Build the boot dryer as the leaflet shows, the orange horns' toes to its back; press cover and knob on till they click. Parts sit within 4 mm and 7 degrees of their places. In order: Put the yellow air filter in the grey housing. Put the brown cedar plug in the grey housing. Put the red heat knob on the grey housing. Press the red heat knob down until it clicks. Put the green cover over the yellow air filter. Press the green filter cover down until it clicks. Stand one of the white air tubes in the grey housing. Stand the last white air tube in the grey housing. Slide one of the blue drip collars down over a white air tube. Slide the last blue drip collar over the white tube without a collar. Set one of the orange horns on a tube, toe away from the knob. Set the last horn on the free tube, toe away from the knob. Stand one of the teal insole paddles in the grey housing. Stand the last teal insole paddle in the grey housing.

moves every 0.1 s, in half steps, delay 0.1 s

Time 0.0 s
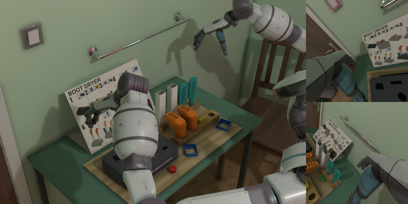C535 R572716665501600500407501537119t521486652i530630654m506630655e699713655 L464729534501600500593499462119t522514652i530370654m506370654e505722420

hold
R500498500 L500496500
R500490500e500490500 L500488500e501506509
R500478500e503478499 L500478500e504506514
R501468498e504466499 L502470501e506496514
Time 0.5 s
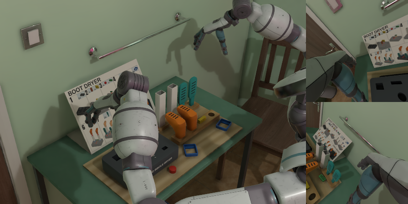C535 R572715665501600500407501537119t521486652i530630654m506630655e699712655 L464727534501600500593500462119t522514652i530370654m506370654e505723421

R503464499e505458497 L501464498e506486513
R500456500e507448498 L500456500e506478513
R500450500e508438496 L502448501e506472514
R500440500e509432497 L500442500499500502500e505468516
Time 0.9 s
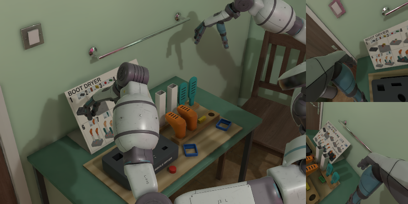C535 R573705665501600500407501537119t521486652i530630654m506630655e700702654 L464718534501600500593499462119t522514652i530370654m506370654e507720424

R500454500e508446496 L500456500e505472510
R498462499500500500500e505450497 L502464501e506474508
R496458499e508444496 L500458500e506468508
R498456499e508444496 L498456499e506466508
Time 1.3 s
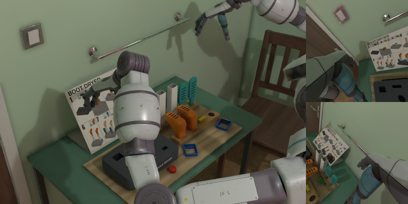C535 R572695664501600500407501537119t521486652i530630654m506630655e701689654 L464708534500600500593500462119t522514652i530370654m506370654e508714426

R502456501e509446497 L500458500e506466506
R502458501499500502500e510444495 L502454501e506462506
R500452500e510440495 L502452501e506462506
R500456500e508442496 L500458500e507464504
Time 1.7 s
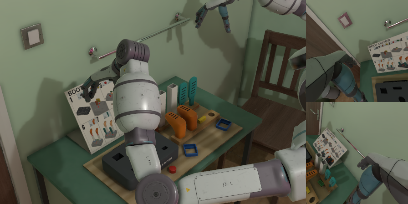C535 R573685665500600500407500537119t521486652i530630654m506630655e703676653 L464698533500600500593500462119t522514652i530370654m506370654e509705428

R500458500e508440494 L500456500e507462504
R500458500502500501500e508440494 L500458500e507464504
R500458500e508442494 L500458500e508464502
R501460498e508442494 L500460500e510464503
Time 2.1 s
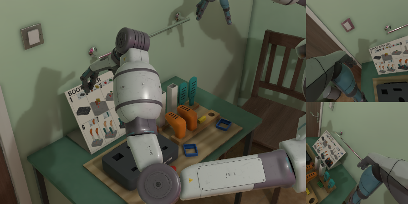C535 R573676664500600500407500537119t521486652i530630654m506630655e705662652 L464688533500600500593500462119t522514652i530370654m506370654e510697429

R503458499e511436493 L500456500501500503500e511462504
R502456501e513430492 L500454500e512458502
R500456500e511426491 L502458501e514458502
R500456500e512422489 L502456501e515456505
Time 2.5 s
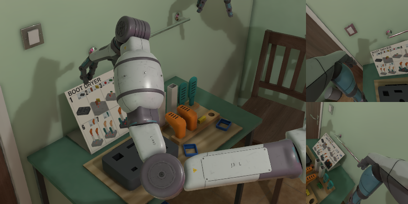C535 R573665664500600500407500537119t521486652i530630654m506630655e707644650 L464677533499600501593501462119t522514652i530370654m506370654e513686430

R500452500e514416488 L500452500e515454505
R500456500e513418487 L501456498e518456504
R502460501e513420487 L501462498e520458504
R500462500e511418485 L500464500e522460505
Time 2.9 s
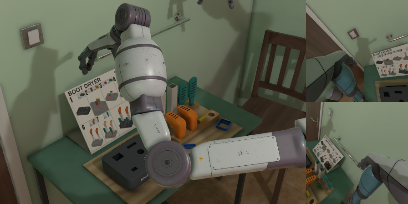C535 R573657664500600500407500537119t521486652i530630654m506630655e709630647 L464668533499600501593501462119t522514652i530370654m506370654e516679431

R498466499e509420484 L500468500e525464506
R497474501e507422485 L498478499498500499500e528466505
R497484501500500500500e504432487 L497488501e528474505
R497498501e499460491 L497504501499500497500e518496508
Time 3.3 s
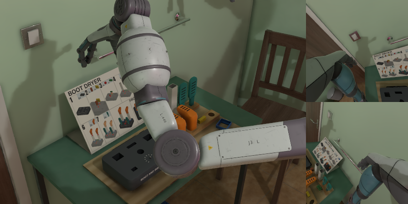C535 R573650664500600500407500537119t521486652i530630654m506630655e711611644 L464662533499600500593501462119t522514652i530370654m506370654e521670432

R497508503499500497500e496488499 L497514501e508512509
Re497508503 L497510503
R497494501
hold
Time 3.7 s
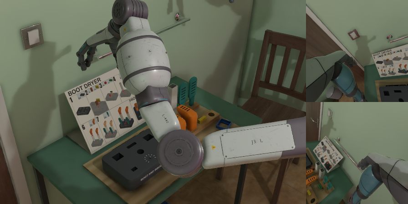C535 R572652665502600499407502537119t521486652i530630654m506630655e710606643 L463665534501600500593499462119t522514652i530370654m506370654e524671434

hold
hold
B496505499
B491512497
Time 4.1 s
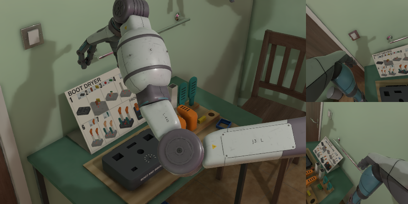C535 R573651664501600500407501537119t521486652i530630654m506630655e710606643 L464664533500600500593500462119t522514652i530370654m506370654e524671434

B485520495
B480526494
B477530493
B476532493
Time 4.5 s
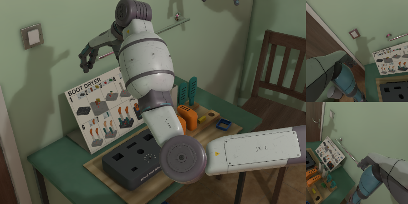C535 R578651655501600499408502539119t521486652i530630654m506630655e715606633 L467664526501600499592499461119t522514652i530370654m506370654e526671426

B476531493
B478528493
B482524494
B487517496
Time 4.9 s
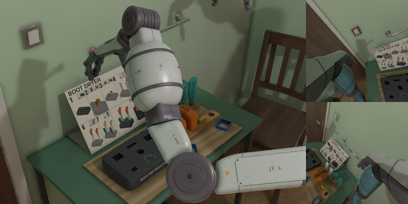C535 R587651640501600500409501541119t521486652i530630654m506630655e722606616 L473664513500600500591500459119t522514652i530370654m506370654e529671413

B493509498
hold
hold
hold
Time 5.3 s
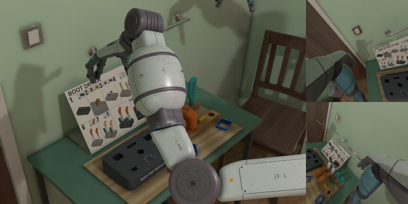C535 R589650636501600500409501541119t521486652i530630654m506630655e725606609 L475664510500600500591500459119t522514652i530370654m506370654e530671408

hold
hold
R502492492
hold
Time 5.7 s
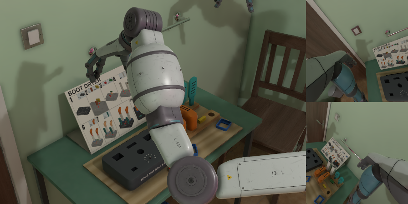C535 R588651637501600499409501541119t521486652i530630654m506630655e725606610 L474664511500600500591500458119t522514652i530370654m506370654e530671408

hold
hold
hold
R500500500 L500500500
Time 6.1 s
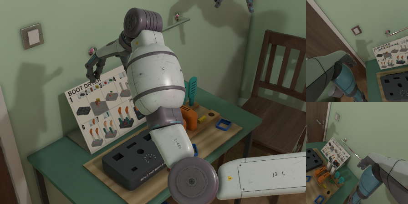C535 R588651637501600499409501541119t521486652i530630654m506630655e725606610 L474664511500600500591500459119t522514652i530370654m506370654e530671408

R503500499
R506504502500502500500
R508508509500504500500
R512514514500506500500
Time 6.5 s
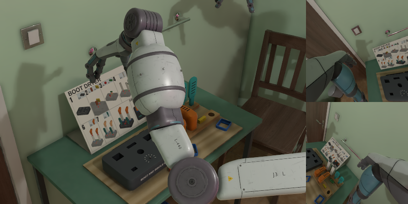C535 R589652637501600499409501542119t521486652i530630654m506630655e725607610 L474664510500600500591500459119t522514652i530370654m506370654e530671408

R515518518498506499500e511510499
R517522518498508499500e513512500
R521524519498510499500e515518501
R523530520498510499500e516522501
